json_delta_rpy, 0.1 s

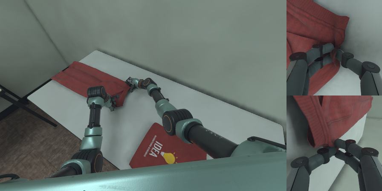R 720 46 50, 60 60 -53, 30 45 84, 0, tips 0 -4 141, 12 8 145, -12 7 144. L 553 162 17, 24 -15 -96, -97 -12 -22, 0, tips 0 8 143, 12 -9 145, -12 -8 144. Base. Head -6 54. Camera 125 -7 710, 58 -6 -81, -10 -100 0

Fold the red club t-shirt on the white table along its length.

{"left": {"position": {"x": 0.6, "y": 0.3, "z": 1.0}, "rotation": {"roll": -0.1, "pitch": -1.2, "yaw": 0.3}, "thumb": {"thumb_x": 0.0, "thumb_y": -7.4, "thumb_z": -4.9}, "index": {"index_x": 0.0, "index_y": 6.3, "index_z": -2.9}, "middle": {"middle_x": 0.0, "middle_y": 6.1, "middle_z": -2.9}}}
